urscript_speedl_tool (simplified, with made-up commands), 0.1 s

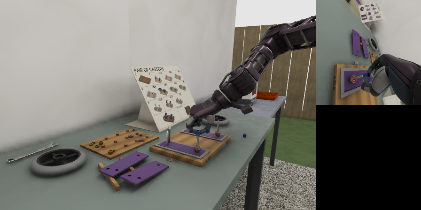R 121 226 643, -17 96 25, -97 -12 -19, 3, tips 15 27 91, 16 47 91, 5 38 55, -9 36 49, -18 34 44. Base. Camera 307, 0 21 98, 100 -1 0

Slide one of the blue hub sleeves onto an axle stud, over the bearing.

speedl(in_tool([0.009, -0.003, 0.026, -0.05, 0.18, 0.03]), a=5)
rq_move(255)
set_thumb([0.000, 0.000, 0.000])
set_index([0.000, 0.000, 0.000])
set_middle([0.000, 0.000, 0.000])
set_ring([0.000, 0.000, 0.000])
set_little([0.000, 0.000, 0.000])
set_base([0.000, 0.000, 0.00])
